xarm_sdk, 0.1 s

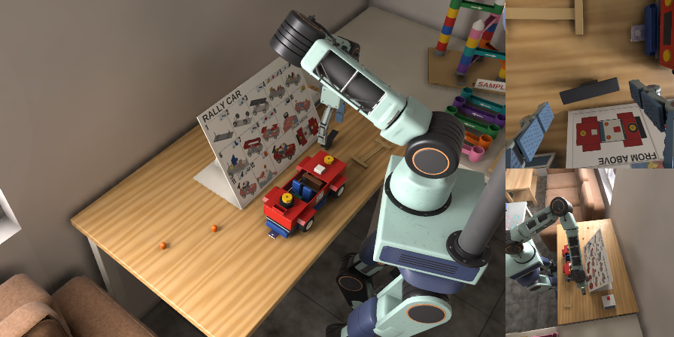R 271 -354 78, 0 0 -100, 27 96 1, 108. Base. Camera 192 845 1138, 18 -66 -73, -96 -28 1
arm.set_servo_cartesian([271.5, -353.6, 77.6, 179.7, 0.0, 164.4])
arm.set_gripper_position(666)
base.move(0.0, 0.0, 0.0)

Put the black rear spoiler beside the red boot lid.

arm.set_servo_cartesian([271.5, -353.6, 71.6, 179.8, 0.0, 164.3])
